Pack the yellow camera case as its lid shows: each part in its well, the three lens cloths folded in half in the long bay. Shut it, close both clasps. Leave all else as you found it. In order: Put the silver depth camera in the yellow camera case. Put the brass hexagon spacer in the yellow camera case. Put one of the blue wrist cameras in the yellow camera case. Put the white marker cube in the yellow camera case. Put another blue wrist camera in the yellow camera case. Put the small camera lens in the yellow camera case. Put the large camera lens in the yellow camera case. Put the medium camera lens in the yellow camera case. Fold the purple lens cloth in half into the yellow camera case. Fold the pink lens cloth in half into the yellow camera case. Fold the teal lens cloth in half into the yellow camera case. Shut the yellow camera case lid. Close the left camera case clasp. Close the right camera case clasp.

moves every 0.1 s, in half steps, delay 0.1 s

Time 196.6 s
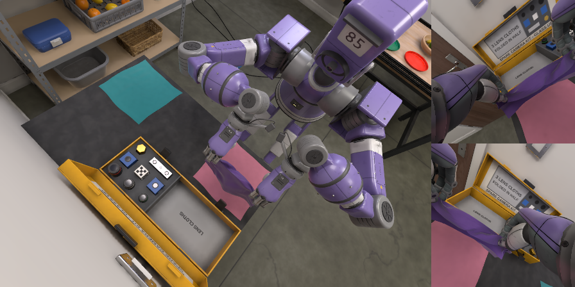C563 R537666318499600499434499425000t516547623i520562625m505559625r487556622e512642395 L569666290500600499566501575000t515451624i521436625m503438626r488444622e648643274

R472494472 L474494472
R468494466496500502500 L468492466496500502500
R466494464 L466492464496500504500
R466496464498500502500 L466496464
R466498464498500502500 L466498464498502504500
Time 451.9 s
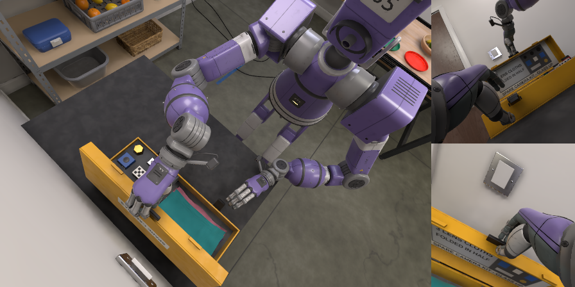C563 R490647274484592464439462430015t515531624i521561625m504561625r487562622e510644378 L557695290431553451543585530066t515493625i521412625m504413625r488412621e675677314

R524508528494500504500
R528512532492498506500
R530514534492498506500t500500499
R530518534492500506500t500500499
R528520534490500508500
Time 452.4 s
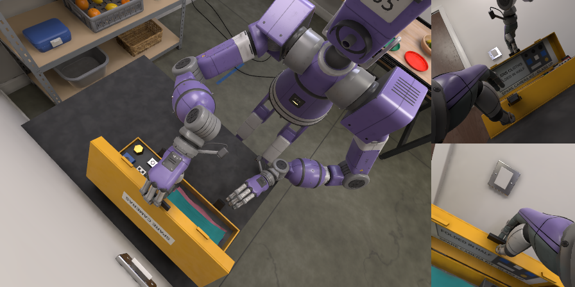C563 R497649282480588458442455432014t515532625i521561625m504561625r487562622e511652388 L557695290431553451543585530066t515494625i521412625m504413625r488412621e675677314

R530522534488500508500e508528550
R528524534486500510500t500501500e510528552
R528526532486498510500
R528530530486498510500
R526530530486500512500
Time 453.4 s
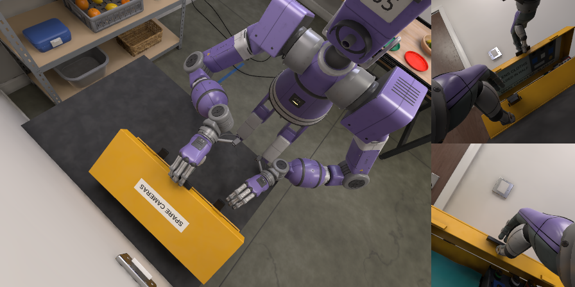C563 R510663297464571440453430446015t515532624i521561625m504561625r487562622e522667411 L557695290431553451543585530066t515493625i521412625m504413625r488412621e675677314

R520540520490506514500e538526528
R518540518492506512500t500503500
R516538514494504510500
R514538512496504510500
R510538512496504508500t501503499
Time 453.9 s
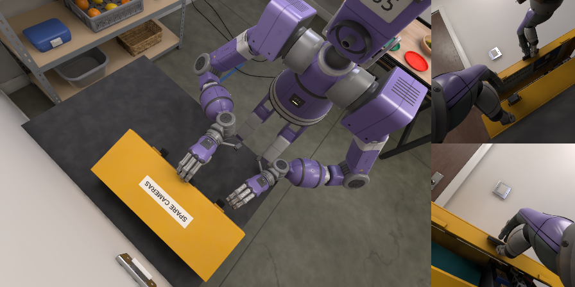C563 R516674303452560436461420455015t514532625i521561625m504561625r487562622e534675419 L557695290431553451543585530066t515493625i521412625m504413625r488412621e675678314

R508534508496504506500
R508532508496504506500
R506530506496502506500t501504499e512506506
R504528504498502504500
R504522502498502502500
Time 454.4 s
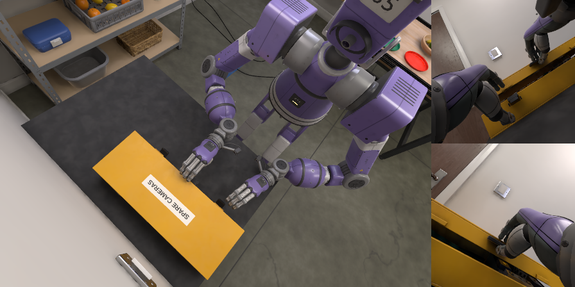C563 R517683305447554435465416459015t515531625i521561625m504561625r487562622e539678421 L557695290431553451543585530066t515494625i521412625m504413625r488412621e675678314

R504520502t501505499
R502516502500500502500
R502516502500500502500
R502512500t501506499i501500500
R500510500500502500500t502507498
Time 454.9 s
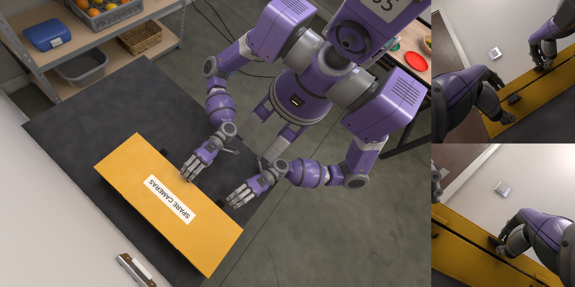C563 R518687306445553435466415460016t515530625i521561625m504562625r487562622e541679422 L557695290431553451543585530066t515494625i521412625m504413625r488412621e675678314

R500508500
R500508500500500502500t502508498i500499500
R500508500
R500508498500500498500
Rm500496499
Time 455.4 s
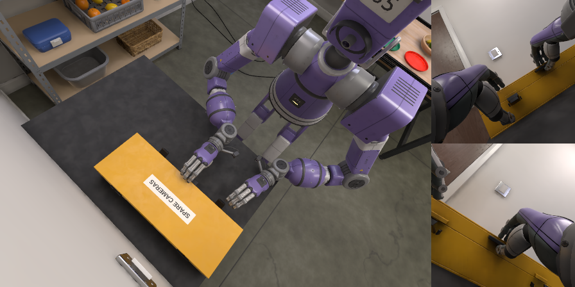C563 R518689306444551435467414461016t515532624i522563626m504564626r487562622e542679422 L557695290431553451543585530066t515494625i521412625m504413625r488412621e675678314

Ri499496499
Rm500495499
Rm500494499
Ri500495499m500494498 L498500498
Rm500493498r501500499 L492500498
L486498496500502502500
Rm500493498 L478496496498504502500
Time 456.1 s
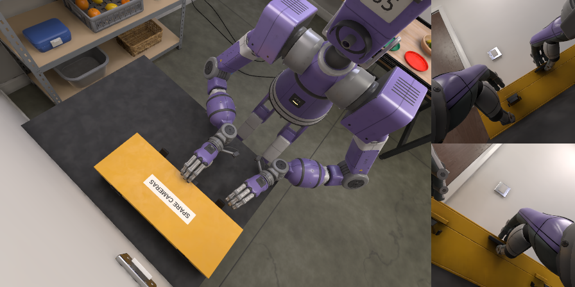C563 R518689306444551435467414461016t515532624i521563626m504564626r488562621e542679422 L556694290430552451543585530066t515493625i521412625m504413625r488412621e674678314

Ri499495499m500492498 L472496496498506502500
Rr499500501 L468496494498506502500
Ri499494498m501491497 L466496492498504502500
Ri500494498 L470496488500504502500
Rt502507499 L476498486
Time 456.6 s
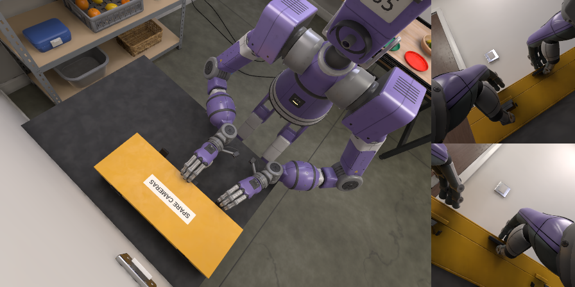C563 R518689306444551435467414461016t515532624i520562626m504563626r487562622e542679422 L549693289427550453542586527066t515493625i521412625m504413625r488412621e669679312

Rm500491497 L482498486
R500508500502500498500 L490500490500500500500
Rm500490496
hold
Ri500494498
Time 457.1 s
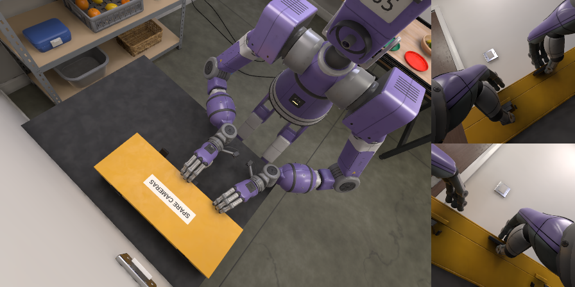C563 R518689306444551435467414461016t515532625i521562625m504563626r487562622e542679422 L546693286427550454542587527066t515494625i521412625m504413625r488412621e666680311

Rt502508498m501489496
R498510500
R500512500m501489495
R500514498t502508497
R500516498i499493498m500488495
hold
R500516498m500487495
R500518500
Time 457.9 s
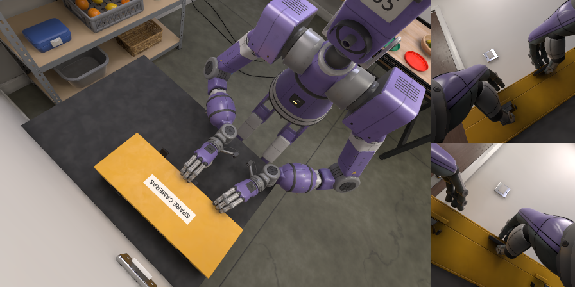C563 R518689306443550435467414462015t515533624i521562625m504563626r487562622e542679421 L546693286427550454542587527066t515494625i521412625m504413625r488412621e666680311

Rt501504499i500496499m501493497r500497500
Rt501506499i500495499m501495499r500495500 L498500498
Rt501509497i500493498m500495498r501497499
Rt501509497r501496498
Rt501508498r501495498
R498514498m500493498r500496499
Rt502511497i499489497m501492498 L498500500
R498516498t502510497i499491497 L498496500
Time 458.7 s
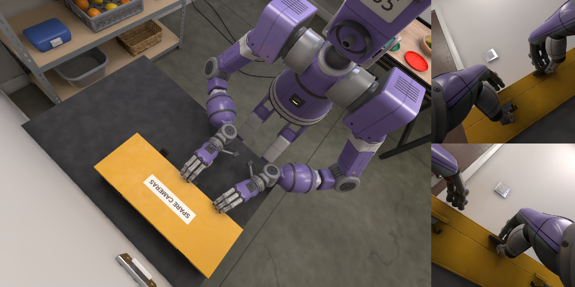C563 R518689306444550435467414462015t515534624i521563626m504565626r487562622e542679422 L546693286427550454542587527066t515494625i521412625m504413625r488412621e666680311

Rm500494498 L498494500
Rt501508497 L498492500
Rr501496498 L498490498
Rt502509497i500490497m500492498r501495498 L498490498
R498518500t502512497i500489497 L498490498
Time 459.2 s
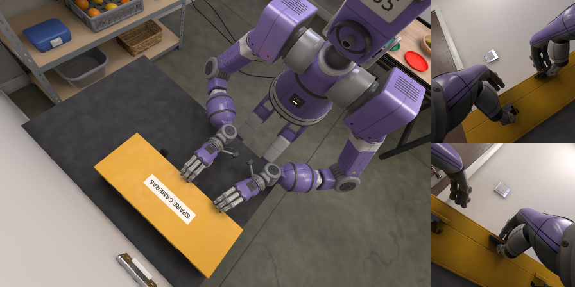C563 R518689306443550435467413462015t515534623i521563625m504565625r487562622e542679421 L545690286427550454542587527066t515494625i521412625m504413625r488412621e666680311

Rt502514495i500487496m501491497r500496499 L498490498
L498490498
Rt502512496i499489497m500492498 L496490496
Ri499489497m500491497 L496490496
L496490496
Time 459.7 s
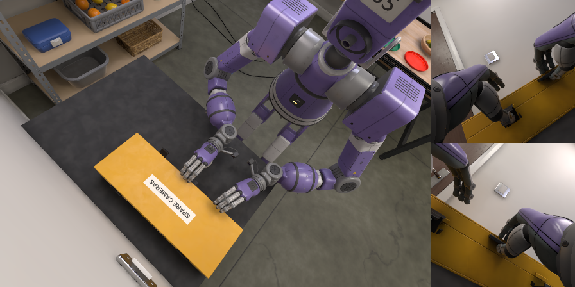C563 R518689306443550434468413462015t515535623i521564625m504565626r487563622e542679422 L545688286427550454542587527066t515494625i521412625m504413625r488412621e666679310

R498516498t502511497m500492498 L496492496
L494494496
R498518498 L494496496
Rt502510497i500490497m501493498 L496496496
Rt502509497 L496496494
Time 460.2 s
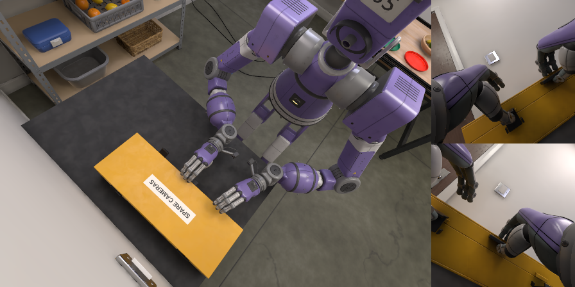C563 R518689306443550434468413462015t515535624i521564626m504565626r487563622e542679422 L544686285427550454542587527066t515494625i521412625m504413625r488412621e665679310

Rt502508498i500491498 L496496494
Rt501507498 L494496494
L494496494
L494496494t500497499
Rt501506498i499492498m500494498 L496496494t500495500
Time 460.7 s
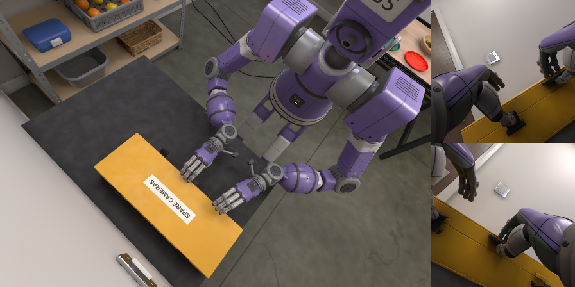C563 R518689306443550434468413462015t515535624i521564626m504565626r487563622e542680422 L544685284427550454543586527070t516498624i521412625m504413625r488412621e664679309

L496496494t499494500
L494498494t499492500
Rm500492498 L494498492t499491500
Rt501507498i500491498 L494498492t499490500
Lt498489500
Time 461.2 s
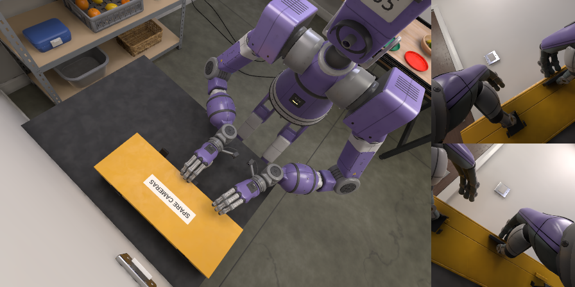C563 R518689306443550434468413462015t515535624i521564626m504566626r487563622e542680422 L543685284427551454543586527071t516498624i521412625m504413625r488412621e664679309

Ri500491497m500493498
R498518498 Lt498488500
Rt502506498m500494498 Lt498487500
Rt502507498i499490497m501492497 L494498492t498486500
Rt502509497i499489497 L492498490t497485500
Rt502511497i499488497m500491498r501495498 L490496490t497485500
Rm500491497 L490496488t497484500
L492496488t498484500
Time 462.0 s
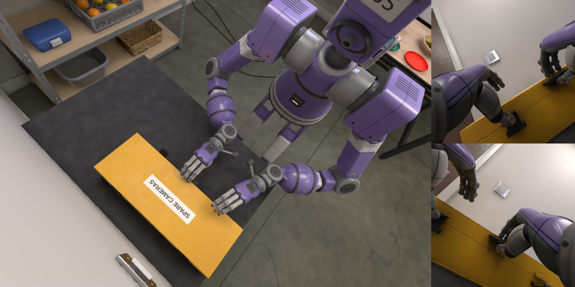C563 R518689306443550434468413462015t515535624i521564626m504565626r487563622e542680422 L543685283427551454543586527070t515497624i521412625m504413625r488412621e663679309

Rt502510497i500489497m500493498r501496499 L492496488t498483500e494496490
Rt502508497i500490497 L490496486t498482500
Rt501507498i500491497 L490496486t498481500
Rt501506498 L490494488t498480500
L492492490
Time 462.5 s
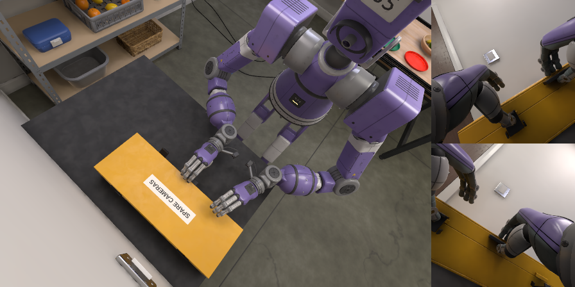C563 R518689306443550434468413462015t515535624i521564625m504565626r488563622e542679422 L542685282427551454543586528070t515498624i521412625m504413625r488412621e662679307

Rt502508497i499489497m500492497 L492492490t498479500
Rt502509497m501491497 Lt498478500
Rt502510497i499488497 Lt498476500
Rt502512496i500487496
Rt501508498i500491498m500494498r500497499 L494494490t498475499
R500514500t500502500i500498500m500498500r500499500 L494496492
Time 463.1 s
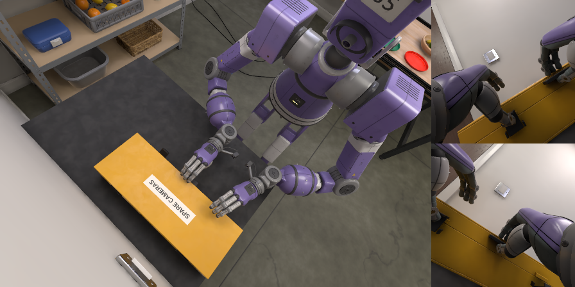C563 R518689306443550434467413462015t516535623i521564626m504566626r488563622e542679421 L542685282427551454543586528069t514497624i521412625m504413625r488412621e662679307

R502512502t500499500i499501500m500501500r500501500 L496500494t499475499
R502510504t500498500m500501500r500501500 L496504496t499475499
R504506506t500497500i500500499m500501499r500501499 L498504498
R510504514t500496500i500500499m500501499r500501499 L500506502t501480498
R516504522t500491500i500504499m500505499r500508499 L502508504
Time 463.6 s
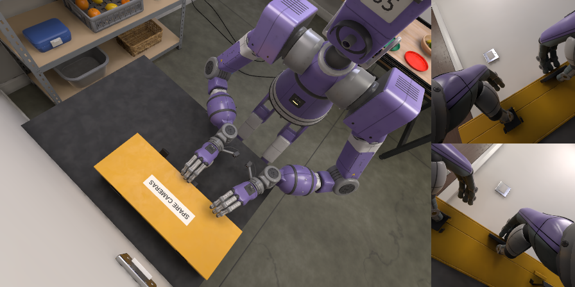C563 R520690307444552435466414461022t515532624i521568626m504569626r488566622e543679423 L542687282427551454543586527060t512487625i521412625m504413625r488412621e663679308

R518504524t500486500i500511499m500511499r500511500 L502508510t502486498
R510502524t500482501i500515500m500515500r500512500 L496508514t503490499
R494504526500498500500t500481501i500515500m500515500r500513500 L486508522t504495500
R480504530500496500500m500508500r500512500 L476508528t504499500
R468506534500494500500 L472508530498500500500t503503500
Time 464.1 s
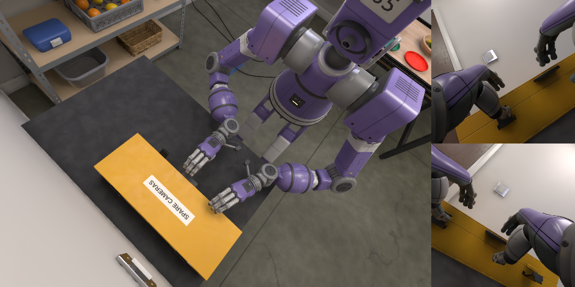C563 R520691314445552434467415460063t515509625i521586625m504587625r488584622e542677430 L540690287427550454542587527050t515478624i521412625m504413625r488412621e660681312

R462506532500494500500 L470508528t500513500
R460506532500494500500e466466530 L468508528t499514500
R460506532500496500500e468466528 L468506528500500502500t499511500
R460506532500494500500 L468506528
R460508532500494500500 L468508526
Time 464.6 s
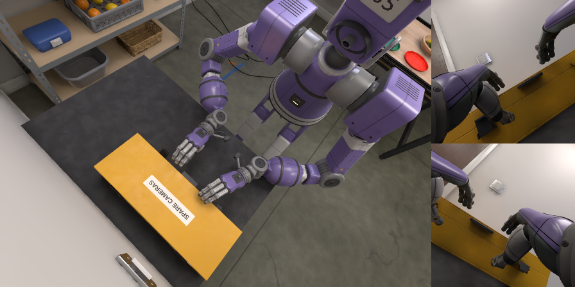C563 R511692322449552432469415459066t515506625i521587625m504587625r488588622e535670437 L532691293426549453541587526065t515492624i521412625m504413625r488412621e654684316

R462506532500494500500 L468508524t500501500
R462506532500494500500 L468508520
R460506532500496500500 L472508516
R462506530500496500500 L480508510
R470504524500496500500
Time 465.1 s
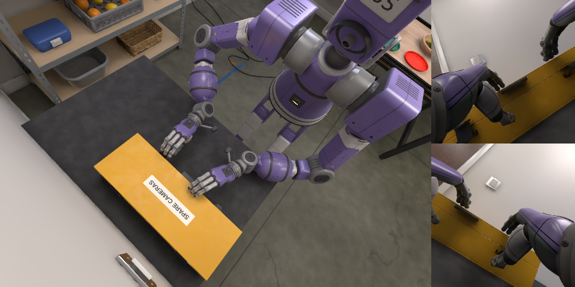C563 R500694331453552429471414457066t515506625i521587625m504587625r488588622e528659444 L524693299426549453541587526066t515493624i521412625m504413625r488412621e644685320

R480502518500496500500
L500500500
R496502504
hold
R500500500
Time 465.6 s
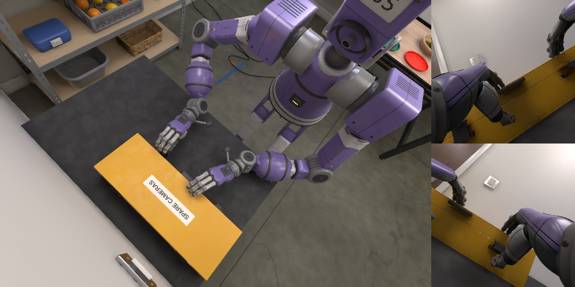C563 R497694334454552428472414457066t515506625i521587625m504587625r488588622e527657446 L523694299426549453541587526066t515493624i521412625m504413625r488412621e644685320

hold
L500506500
L500512500
L500514500
L500516500i500502500
L500518500
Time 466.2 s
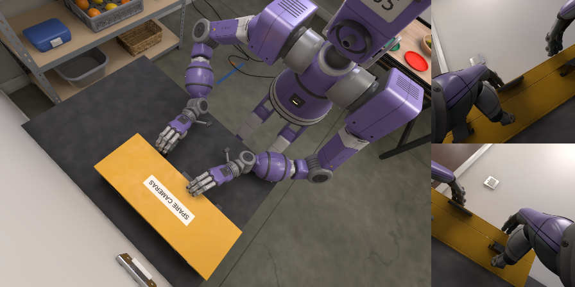C563 R497694334454552428472414457066t515506625i521587625m504587625r488588622e527657446 L523695299426548453540588525069t515493624i521409625m504409625r488411621e643685320

Li500505500m500504500
L500516500m500506500
L498518498i500507500m500507500
Li500508501m500508500r499504501
L500520500i500509501m500509500
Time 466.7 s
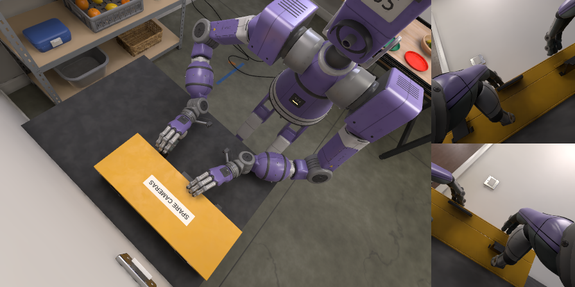C563 R497694334454552428472414457066t515506625i521587625m504587625r488588622e527657446 L523696299425547452540588525071t515494624i521408625m504408625r488410621e643685320

Li500510501m500510500
Li500511501r500505500
Li500512501m501512500r500506500
Li500513500
Li500513500m501513500r500506500
Li500514500m500513500r500506500
R498500498 L500522500i500514500m500513499
R496498494498500500500 Li500514500m500514499r500506500
R494496490498500502500 L500524500i500515500
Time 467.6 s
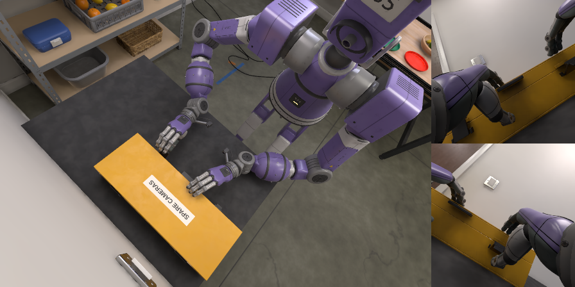C563 R497694333454551428472414457066t515506625i521587625m504587625r488588622e527657445 L523695299425546452539589524069t515494624i521410625m504410625r487411622e643685320

R494496490498500502500 Lm500514499
R492496490 L500522500i500515500m500515499r501506500
R490498490 Li500516500
R490500490 Lm501515499
R492500490 Lr500505500
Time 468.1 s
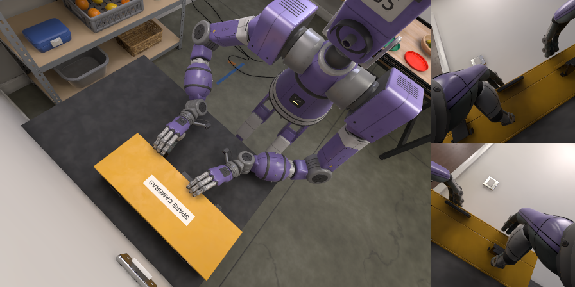C563 R495693331453550427473413458066t515506625i521587625m504587625r488588622e526658443 L523695299425546452539589524067t515494624i521412625m504412625r488413622e643685320

R494496492 Li500515500
R494492496 L502522500i499516500
R498490498 Lm500515498r500504500
R498490498
R498490498 Lr500503500
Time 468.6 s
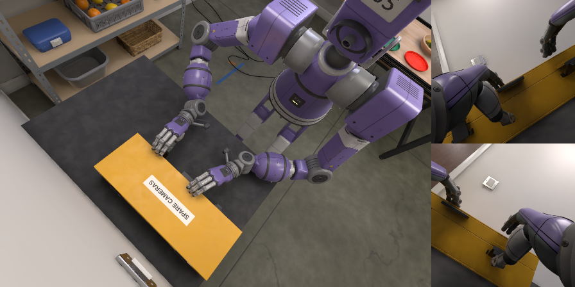C563 R494691330453550427473414458066t515506625i521587625m504587625r488588622e526658443 L523695299425546452539589525066t515494624i521413626m504413625r488414622e643685320

R498488498
R498488498 L502522500i500515499r500502500
R498490498
R496490496
R496490496 Lm500513498r500501500
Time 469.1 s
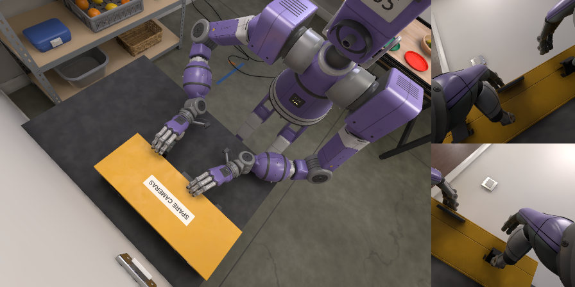C563 R494688330453550427472414458066t515506625i521587625m504587625r488588622e525657444 L523694299425546452539589525066t515494624i521413625m504413625r488414622e643685320

R496490494 Li499514499
R496492494
R494492494 Lr499500500
R494494496
R496494496
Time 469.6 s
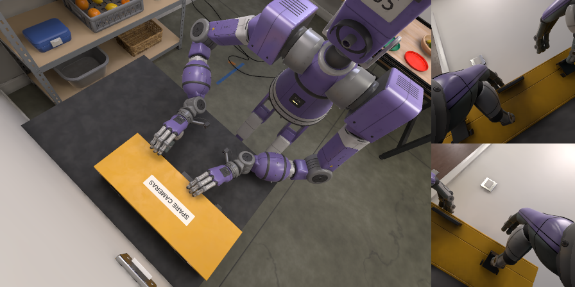C563 R493686329453550427473414458066t515506625i521587625m504587625r488588622e525656444 L523694299425546453539589525066t515494624i521413625m504413625r487413622e643685320

R496496494
R494496492t499501499
R494498492 Lm500512498r501500500
R494500492
R492500492t500505500 Lr500499500
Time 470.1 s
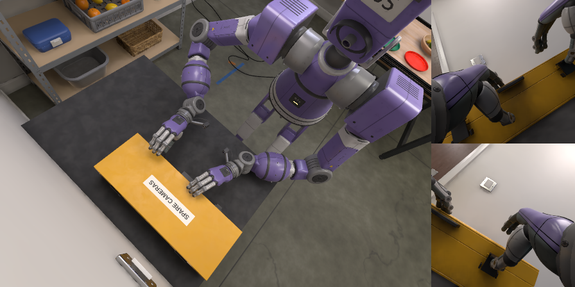C563 R492685328453551427472414458070t515502624i521587625m504587625r488588622e524656443 L523695299425546453539589525066t515494624i521413625m504413625r487413622e643685320

R492500492t499506500
R492500492t499507500
R490498490t499508501
R490498490
R492496492t499510501
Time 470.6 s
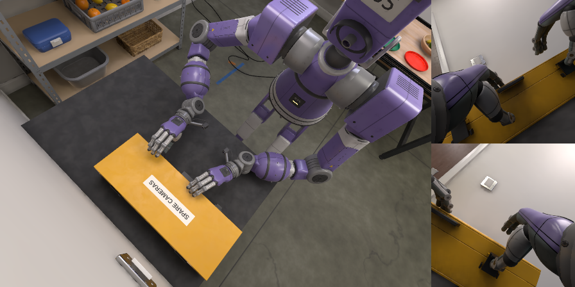C563 R491685326454551427472414457071t515501624i521587625m504587625r488588622e524657442 L523695299425547453539589525066t515494624i521413625m504413625r487412622e643685320

R494496494t499512501 Li500514500m501512499
Rt499513500
Rt499514500
Rt499516500
Rt499516500
R494496494t499517500
Rt499518500e494498494
R492494492
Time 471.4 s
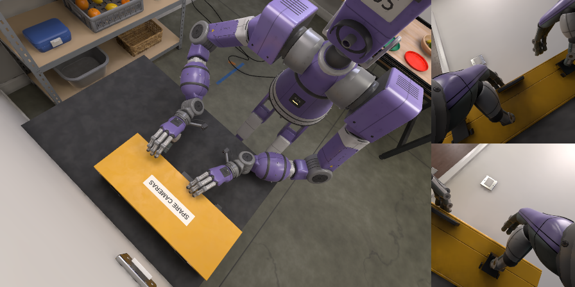C563 R491686326454551427472414457070t515502624i521587625m504587625r488588622e524657441 L523695299425546453539589525066t515494624i521412625m504412625r487412622e643685320

R490494490t500518500
R490492490t500519500 Lm500513498
R488492490t500520500
Rt500521500
hold
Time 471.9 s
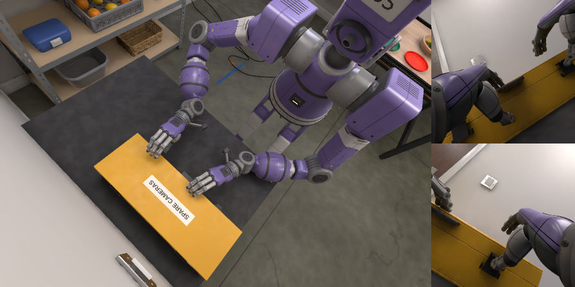C563 R491686326454552428472415457070t515502624i521587625m504587625r488588622e523657441 L523695299425547453539589525066t515494624i521412626m504412625r487412622e643685320

Rt500522500 Li499515499m499513498
Rt500523500
Rt500524500
R490494488 L502522500
R488492488t500523499
R486492486t500524499 Lm501512499
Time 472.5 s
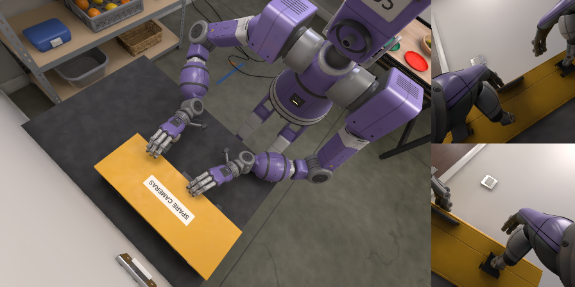C563 R491686326454552428471415456069t515504624i521587625m504587625r488588622e523657441 L523695299425547453539589525066t515494624i521413625m503413625r487412622e643685320

hold
R484490484t500525499 Li500514499
Rt500526499
R484490484
Rt500528498 L502524500
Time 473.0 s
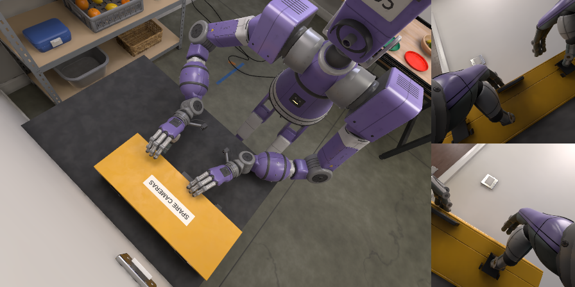C563 R490686325455553428471415456070t515503624i521587625m504587625r488588622e523657441 L523695299425547453539588525066t515494624i521413625m504412625r487412622e643685320

Rt500529498
hold
Rt500530498
R484494486t500531498
R486498488t501532497 Lm500513498
R490502490 Li500515500
R492504494t500532497
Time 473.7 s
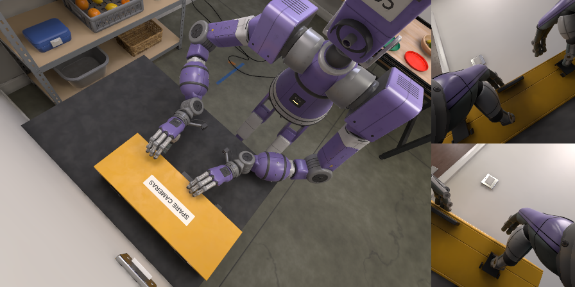C563 R491686326455553428471415456068t515505624i521587625m504587625r488588622e523657441 L523695299425547452539589525066t515494624i521412625m504412625r487412622e643685320

R496506498
R502506504t501527497
R510506510t501523497
R518504520t501518497
R520500520t501511498 Li499516499m501513498
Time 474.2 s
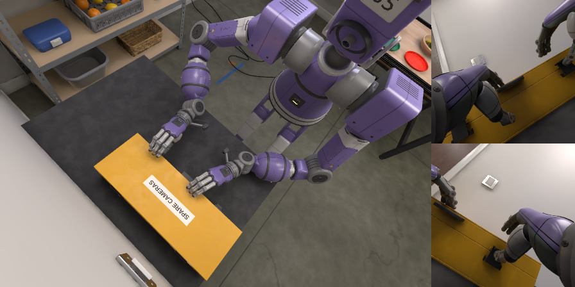C563 R493689329454551427472414457050t515522624i521587625m504587625r488588622e525657443 L523695299425546452539589525066t515494624i521412625m504412625r487412622e643685320

R512496514t501506499 L502522500
Rt500490501
Rt500480502
Rt500480501 Lm500513499
hold
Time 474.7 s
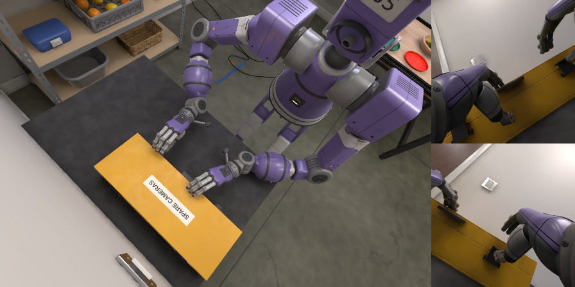C563 R495688331453550427473414458059t515513625i521587625m504587625r488588622e525656444 L523695299425546453539589525066t515494624i521413625m504413625r487412622e643685320

Rt500493500
R498504498
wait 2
Lm500513499
Li500515500
hold
R502502502 L502516500
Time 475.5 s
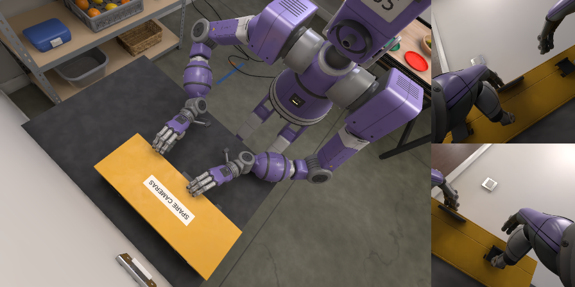C563 R495689330453550427473414458067t515506625i521587625m504587625r488588622e525657444 L523695299425546452539589525066t515494624i521413625m504413625r487412622e643685320

R504500506 L502508502
R508500508 L502502502
R510498512t500498500i500503500m500503500r500503500 L506498506t500502500i499511500m500509499r500498500
R516496518t500492500i500509500m500509500r500509500 L514496516t500508500i499503501m500501500r500493500
R522492524t500487500i500514500m500514500r500512500 L524494526t500513500i499492502m500494501r500487500
